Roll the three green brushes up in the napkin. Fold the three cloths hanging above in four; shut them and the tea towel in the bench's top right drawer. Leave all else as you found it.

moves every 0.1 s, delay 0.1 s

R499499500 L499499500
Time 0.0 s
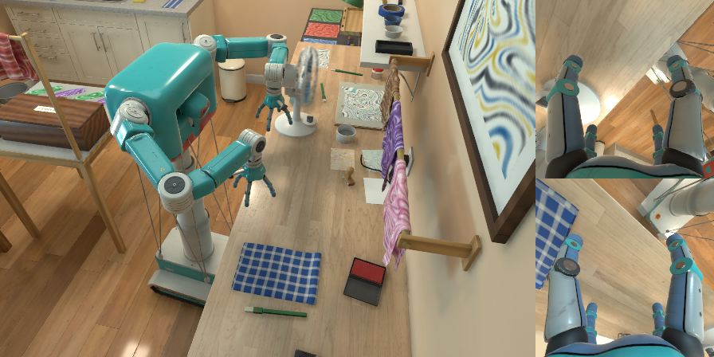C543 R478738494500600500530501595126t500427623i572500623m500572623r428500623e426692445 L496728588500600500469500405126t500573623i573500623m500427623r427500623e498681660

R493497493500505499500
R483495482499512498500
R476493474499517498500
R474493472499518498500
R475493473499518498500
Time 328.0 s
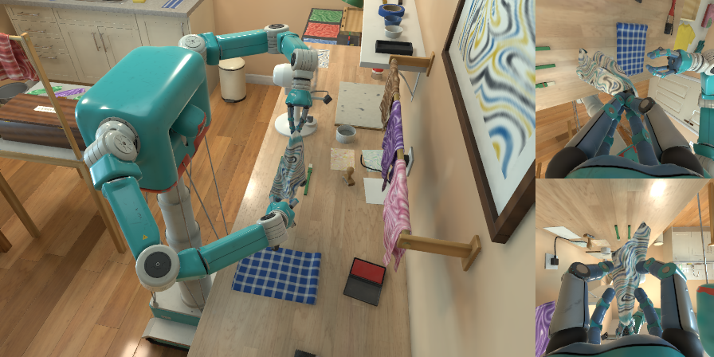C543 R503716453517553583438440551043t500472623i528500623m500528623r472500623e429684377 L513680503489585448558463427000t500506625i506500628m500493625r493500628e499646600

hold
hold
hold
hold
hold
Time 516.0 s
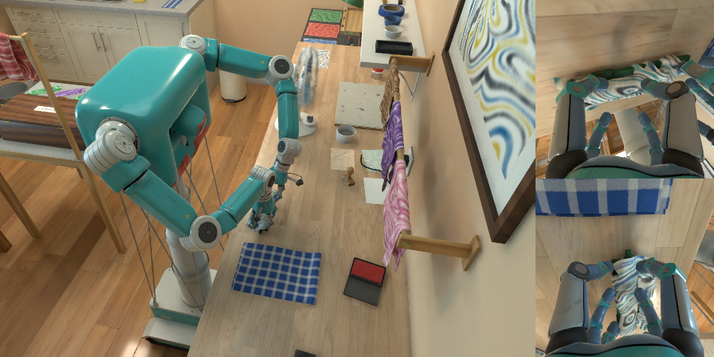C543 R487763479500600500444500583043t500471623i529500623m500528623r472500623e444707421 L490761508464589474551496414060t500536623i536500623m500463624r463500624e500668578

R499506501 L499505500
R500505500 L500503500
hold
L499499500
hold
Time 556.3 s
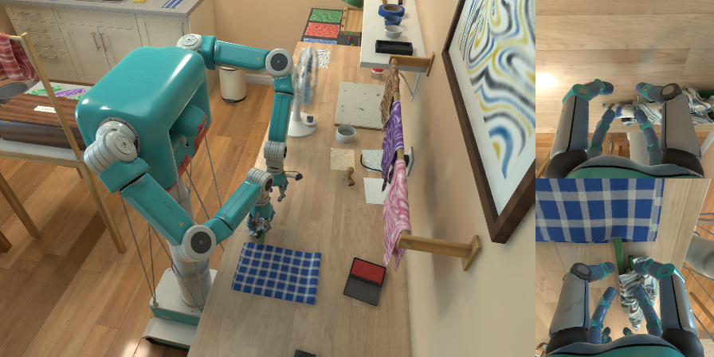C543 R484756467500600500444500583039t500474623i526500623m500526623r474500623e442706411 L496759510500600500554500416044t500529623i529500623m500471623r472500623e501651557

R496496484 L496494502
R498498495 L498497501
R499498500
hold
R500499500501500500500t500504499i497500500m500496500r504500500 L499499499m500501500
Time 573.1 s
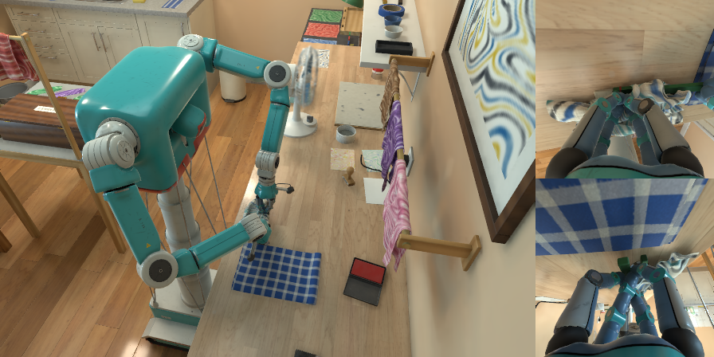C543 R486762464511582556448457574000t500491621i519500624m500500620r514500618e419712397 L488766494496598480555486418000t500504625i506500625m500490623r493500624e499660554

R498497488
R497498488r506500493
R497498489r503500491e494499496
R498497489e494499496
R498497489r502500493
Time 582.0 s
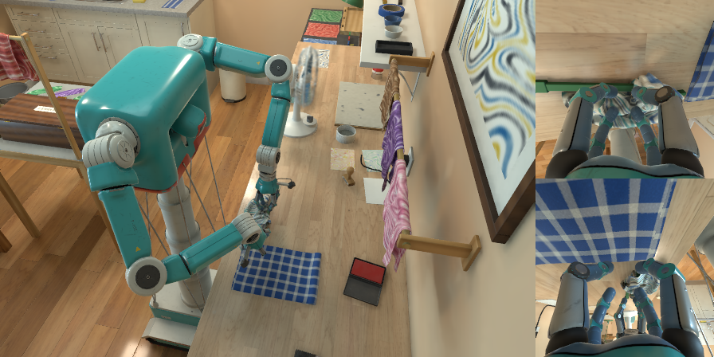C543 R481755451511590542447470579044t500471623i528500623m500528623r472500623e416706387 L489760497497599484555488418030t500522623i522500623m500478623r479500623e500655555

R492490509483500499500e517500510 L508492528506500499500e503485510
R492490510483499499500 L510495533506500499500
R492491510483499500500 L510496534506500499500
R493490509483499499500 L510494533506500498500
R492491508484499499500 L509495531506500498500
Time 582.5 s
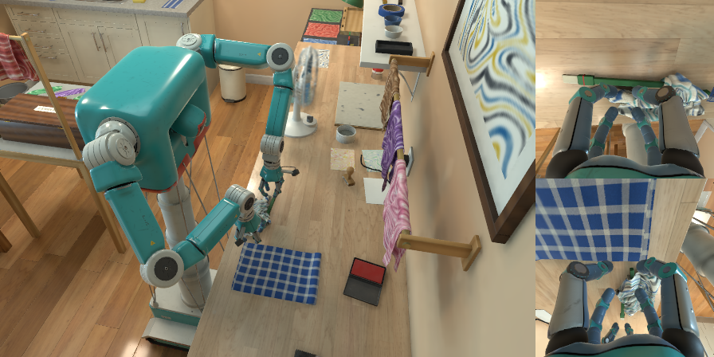C543 R477751455513598512446497584045t500471623i529500623m500530623r470500623e425705392 L494756511499600494555496417031t500522623i522500623m500478624r477500623e502647562

R495494506490500500500 L505497519504500499500
R498497503 L501498507
hold
hold
L500508501500502500500i499500499m500502499r501500499
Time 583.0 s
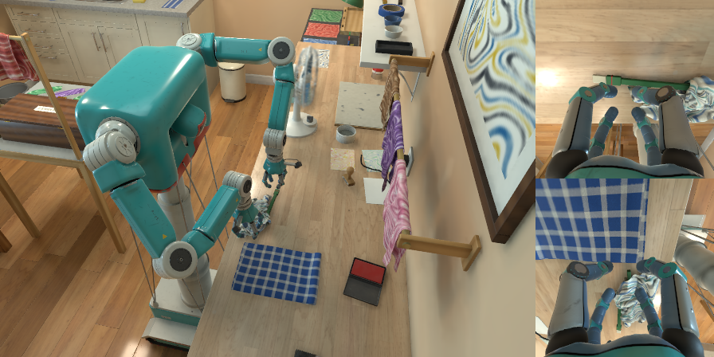C543 R476749457513599497445510583045t500471623i529500623m500530623r470500623e431705397 L496755520500600500555500417031t500522623i522500623m500478624r477500623e502645566

L500517502500503500500t500499500i499500500m500501500r501500500
R499499500 L500521502500504500500e499518494
L500521502500504500500e499515495
L500521502500504500500
L500520502500504500500i498500499m500502499r502500499
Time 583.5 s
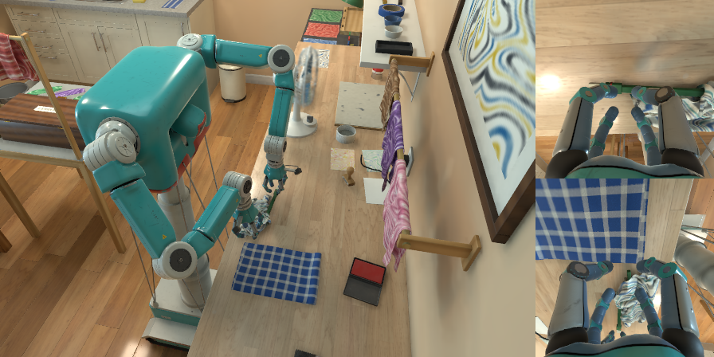C543 R475749456513599497445510583045t500471623i529500623m500530623r470500623e431705397 L497763521500600500551500414029t500521623i522500623m500479623r478500623e502651564

L500515501500503500500i499500500m500500499r501500500
L499511501
L499505500i501500500m500499500
hold
hold
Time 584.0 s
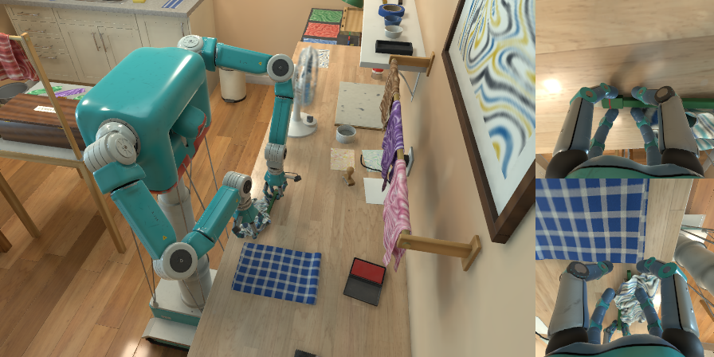C543 R475749456513599497445510583045t500471623i529500623m500530623r470500623e432706397 L497771521500600500547500412029t500521623i521500623m500479623r479500623e501658563

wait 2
Li500500501r498500501
hold
Lt500496500i496500500m500504500r504500500
Li495500500
Lt500496500i499500500m500499500r504500500
Lt500496500r504500500
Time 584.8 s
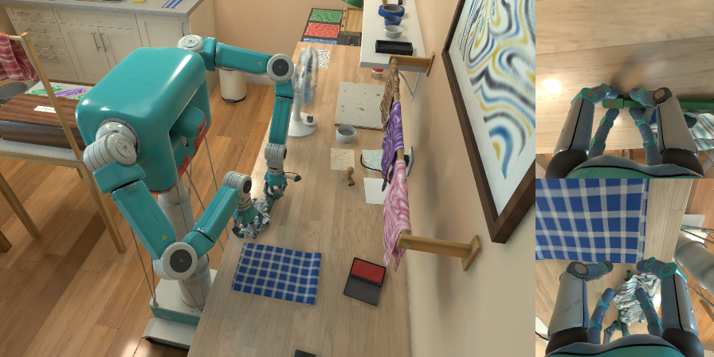C543 R475749456513599497445510583045t500471623i529500623m500530623r470500623e432706397 L497771521500600500547500412025t500518623i520500623m500480623r482500623e501658563

Lt500496500r504500500
Lt500499500i498500500m500501500r501500500
Lt500496498i492500497m500508497r506500497
Lt500493496i487500495m500513495r511500495
Lt500491495i485500493m500515494r513500493
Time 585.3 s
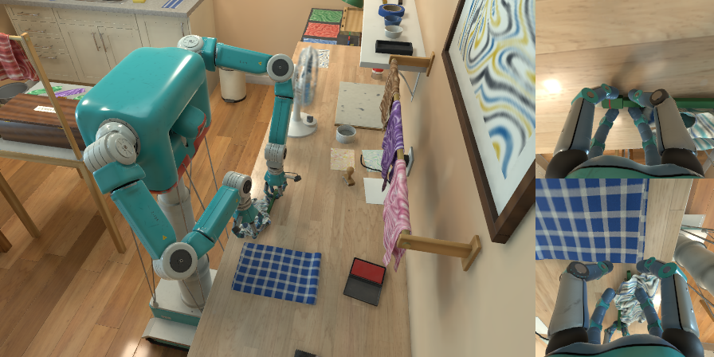C543 R475749456513599497445510583045t500471623i529500623m500530623r470500623e432706397 L497771521500600500547500412022t500515623i519500623m500480623r485500623e501658563

Li486500494
Lr512500494
hold
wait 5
L500498504
L501496507
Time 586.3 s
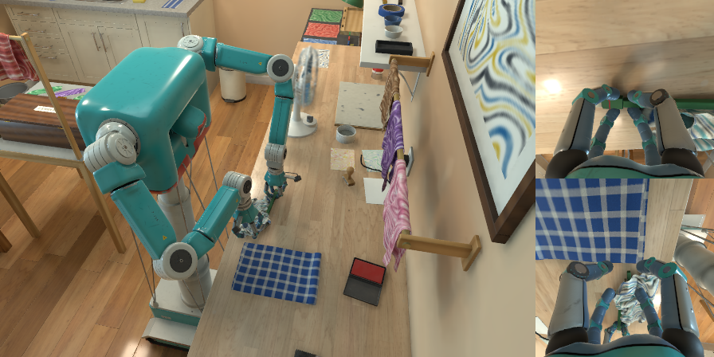C543 R475749456513599497445510583045t500471623i529500623m500530623r470500623e432706397 L497771521500600500547500412020t500514622i518500623m500481622r485500622e501658563

L502494509
L503493510e501498512
L507493513500499500500e502498521
L510493517500498500500e502497522
L511493520500498500500
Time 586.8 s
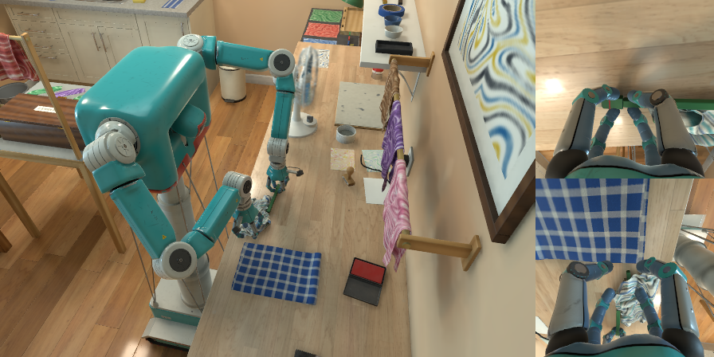C543 R475749456513599497445509583045t500471623i529500623m500530623r470500623e431705397 L499769527500600500548500412020t500514622i518500623m500481622r485500622e502656569

L514490519500498499500
L512492519500498500500
L511493518500498500500
L507495511
L502497504
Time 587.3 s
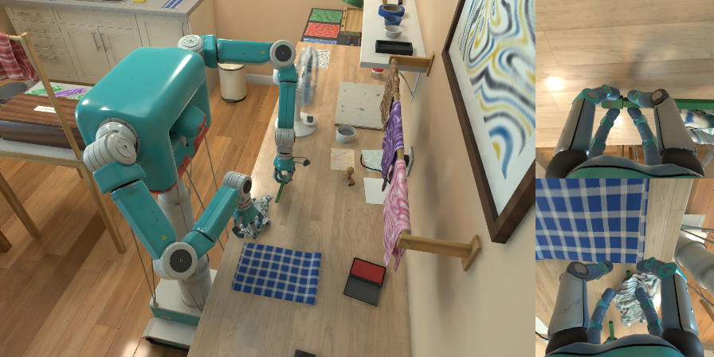C543 R475749457513599497445510583045t500471623i529500623m500530623r470500623e432706397 L506765537500600500551500414020t500514622i518500623m500481622r485500622e503652579

hold
hold
L506500513500499500500
L513500527500498500500e496505529
L517501534500497500500e495505533
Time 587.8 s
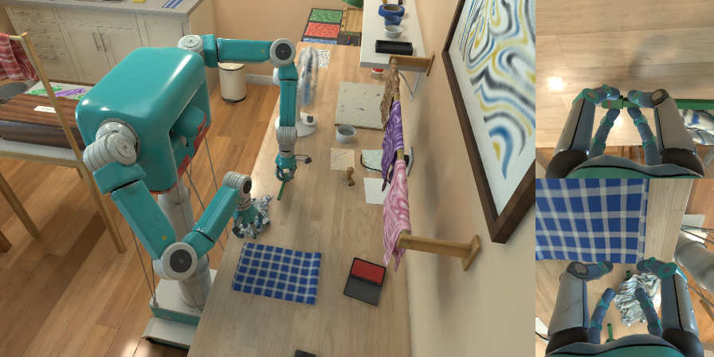C543 R475749456513599497445509583045t500471623i529500623m500530623r470500623e432706397 L508765541500600501552500414020t500514622i518500623m500481622r485500622e502652581

L517501533
L516501531500498500500
L516500529
L511504521500499500500
L506508512
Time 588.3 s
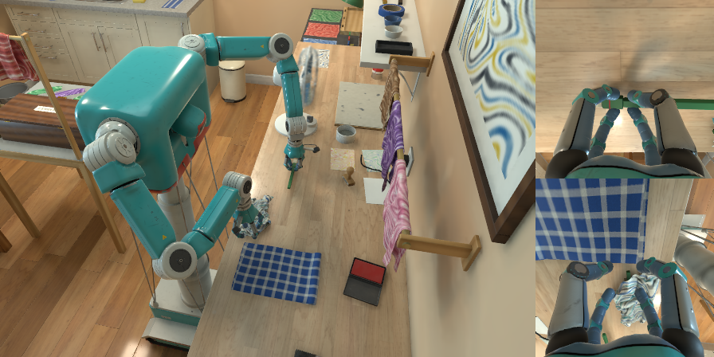C543 R475749456513599497445509583045t500471623i529500623m500530623r470500623e431705397 L517767557500600500555500416020t500514622i518500623m500481622r486500622e500653595

L503510506
L503509504
L502505503
L500501501
hold
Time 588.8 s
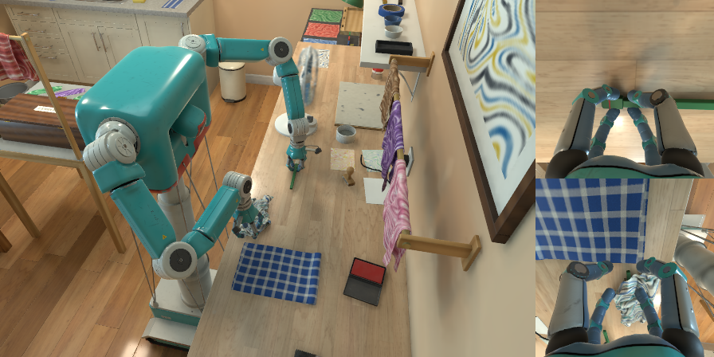C543 R475749457513599497445510583045t500471623i529500623m500530623r470500623e431705397 L519771560500600500555500416020t500514622i518500623m500481622r486500622e499657596

hold
Lt500496498i493500497m500507497r506500497
Lt500500501i499500500m500501500r501500500
Lt500501500i501500500m500499500r499500500
Lt500502500i503500500m500497500r498500500
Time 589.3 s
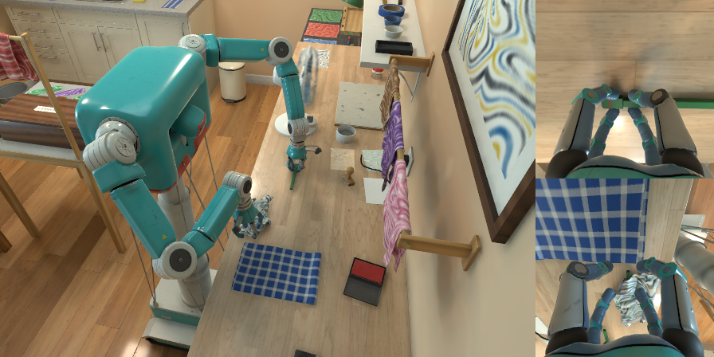C543 R475749456513599497445510583045t500471623i529500623m500530623r470500623e431705397 L519771560500600500555500416022t500516623i519500623m500480623r484500623e499657596

Lt500504499i504500499m500497499r497500499
Li503500500m500497500
Li502500500m500498500r498500500
Lt500502500i500500501m500500501r497500500
Lm500501500r497500500
Lt500502501r497500501
hold
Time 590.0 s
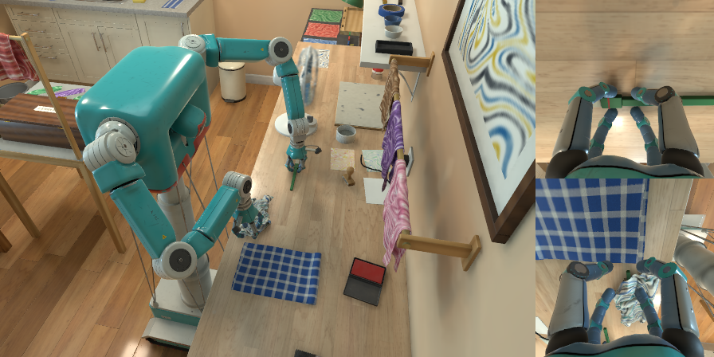C543 R475749456513599497445510583045t500471623i529500623m500530623r470500623e431705397 L519771560500600500555500417031t500521623i522500623m500477623r479500622e499657596

Lm500501500
hold
L497492497t500504500i505500499m500496500r496500500
L494480491
L489472484499500498500t500508500i508500500m500492500r492500500
L482472477499500496500t500510500i510500500m500490500r490500500
L476475471499500494500
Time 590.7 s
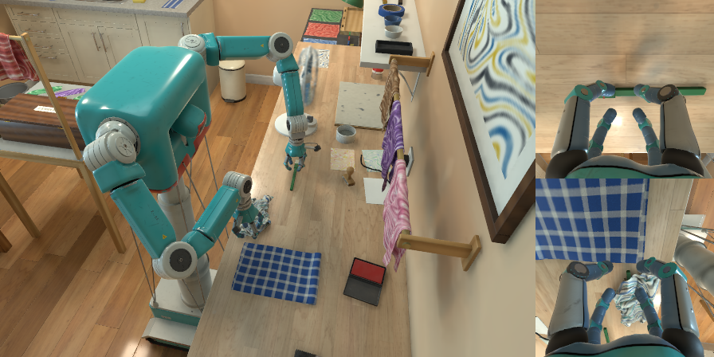C543 R475749457513599497445510583045t500471623i529500623m500530623r470500623e431705397 L517764556501600500555499417040t500527623i527500623m500473623r474500623e500652596

L473477466499500493500i505500500e504485483
L471478463498500493500
L470479462498500493500
L470480463499499493500
L471482464499499494500e504501474
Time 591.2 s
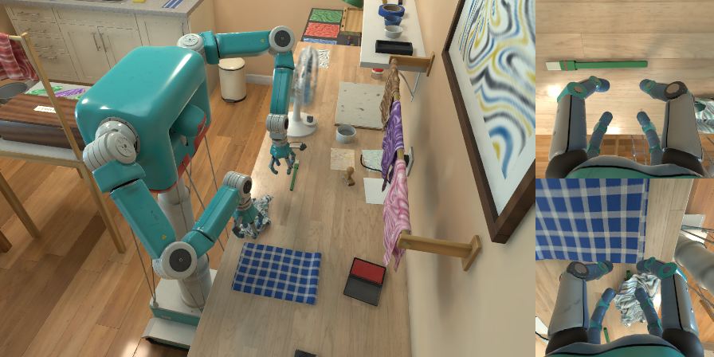C543 R475749456513599497445510583045t500471623i529500623m500530623r470500623e431705397 L504752538513599497554490416056t500535623i535500623m500465623r466500623e501645589

L474486465499500495500t500502500i502500500m500498500r498500500e504504469
L477490466e502505468
L478494467r498500500e501505468
L479497468e499509468
L485499476e498508475
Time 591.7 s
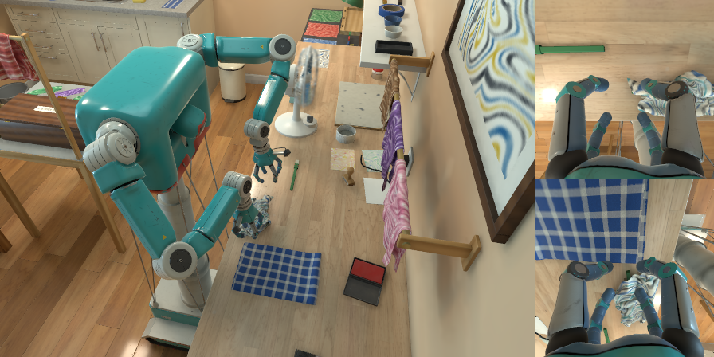C543 R475749456513599497445510583045t500471623i529500623m500530623r470500623e431705397 L491746519521598496554485417059t500536623i536500623m500464623r464500623e503647573

L492499488
hold
hold
hold
hold
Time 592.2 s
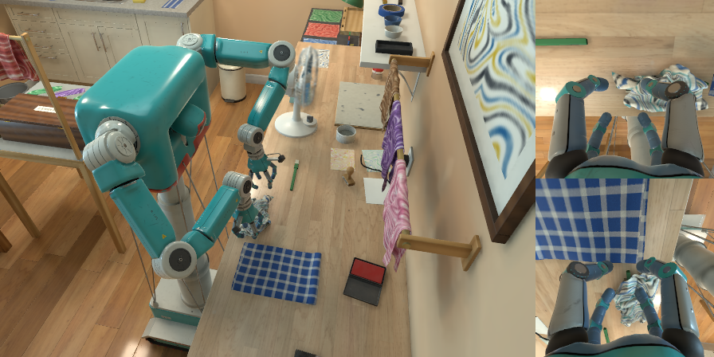C543 R475749457513599497445510583045t500471623i529500623m500530623r470500623e431705397 L487746513520598496554485417059t500536623i536500623m500464623r464500623e502649566

R494506506500500501500t500504500i496500500m500496500r504500500 L494507500500500503500t500496500i496500500m500504500r504500500
R489513513500500503500t500503499i495500498m500495498r506500498 L489516501501500506500t500489500i489500500m500511500r511500500
R487516515501500505500t500502500i497500500m500497500r503500500 L486520501502500507500t500496499i495500499m500505499r505500499
R488516514501500505500t500503500i495500499m500495499r505500499 L485519500501500507500t500498500i499500500m500501500r502500500
R487516514501500504500t500507498i490500497m500490497r510500497 L485519500501500506500t500499500i499500500m500501500r501500500
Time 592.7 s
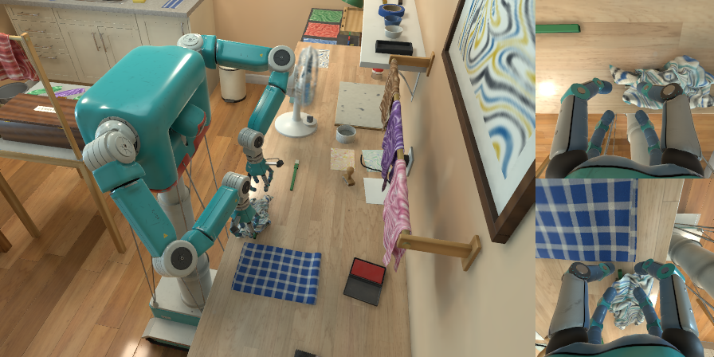C543 R472754461509600498445507583039t500474622i526500622m500526622r475500622e431707400 L483752513514599497555490417045t500529623i530500623m500470623r470500623e502654565

R487516514501500504500t500501500i498500500m500498500r502500500 L486519501501500506500t500494499i493500499m500507499r507500499e497516494
R489515513501500504500t500498501i504500501m500504501r496500501 L487518501501500507500t500497500i498500500m500502500r502500500
R490514511501500504500i506500502m500506502r494500502 L490516500501500507500r501500500
R492513509501500503500 L492514500501500504500t500496499i494500499m500506499r506500499
R494512506 L494513500t500499501i498500501m500502501r501500501
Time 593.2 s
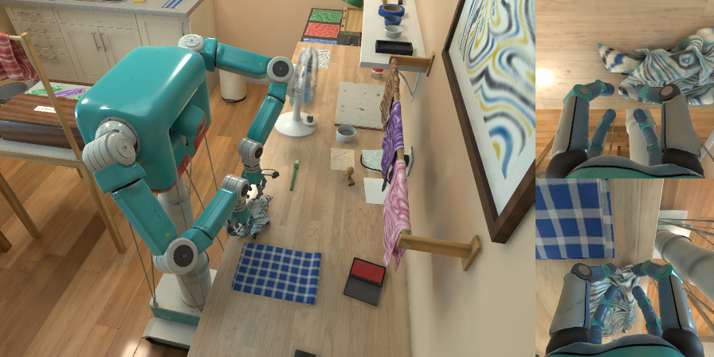C543 R466763467501600500445501583036t500475623i524500623m500524623r476500623e429712406 L476762513501600500555499417040t500527623i527500622m500473622r473500622e501662564

R497510503 L496512500t500497499i496500499m500504499r504500499
R498509501 L497510500t500501501i501500501m500499501r498500501
R499509501 L498510500
R499509501 L498509500
R498505501 L499505500t500501500
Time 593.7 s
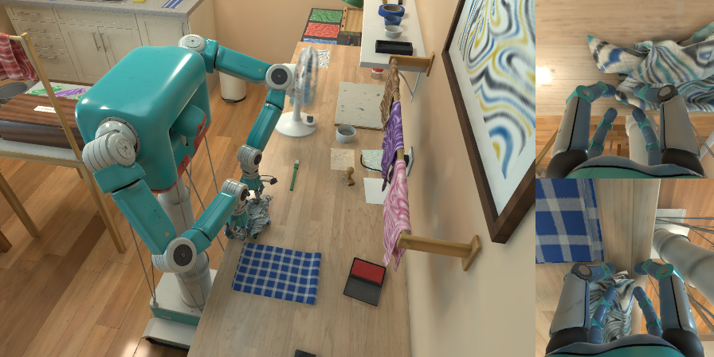C543 R464769469500600500445500583037t500475623i526500623m500526623r475500623e428714408 L474769513500600500555500417036t500525623i525500623m500475623r475500623e499668563

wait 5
Rr499500500
hold
Rt500504500i496500500m500497500r504500500 Lt500496500i496500500m500504500r504500500
Rt500505500m500496500 Lt500495500i495500500m500505500r505500500
Rt500505500i495500500m500496500r505500500 Lt500495500i495500500m500505500r505500500
